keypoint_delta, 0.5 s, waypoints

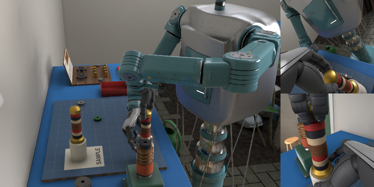R 21 618 892, 49 70 -52, -73 0 -69, 34, tips 15 13 124, 15 79 125, 7 45 63. L 25 485 886, -1 100 1, -28 0 -96, 28, tips 15 -26 124, 24 -69 126, 7 -68 125. Base. Camera 696, 1 42 91, 100 -1 0

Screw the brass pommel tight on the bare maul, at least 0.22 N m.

R499504500489501491512501512t499533492i504468492m500499501 L499500501482500535522500462t502477492i498515495m499510496 B500500500
